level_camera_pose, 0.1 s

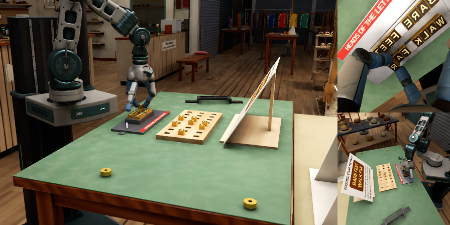R -109 341 1363, 0 100 0, -94 0 33, 15, tips 0 -17 157, 116 0 144, 0 18 157, -116 0 145. Base. Camera 400, 0 27 96, 100 0 0
R473585591500600500406500533015t500500500i500500500m500500500r500500500 B500500500

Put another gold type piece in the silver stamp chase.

R473585591500600500406500533000t500502499m500497499
